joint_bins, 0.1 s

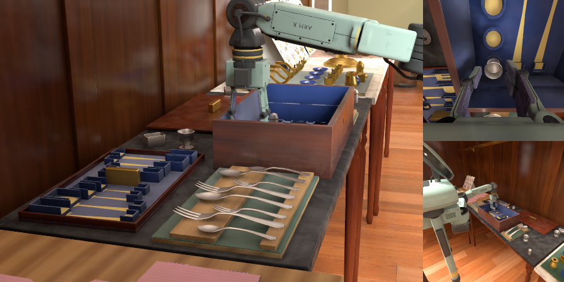R joints -77 101 81 81 81 100 81, 694 338 859, 0 0 -100, -100 -6 0, 48. Torso joints 544. Base. Camera 279 1524 1197, 37 -88 -28, -92 -38 -2

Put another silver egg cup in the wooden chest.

129 134 123 132 122 133 120 117 128 128 128 128
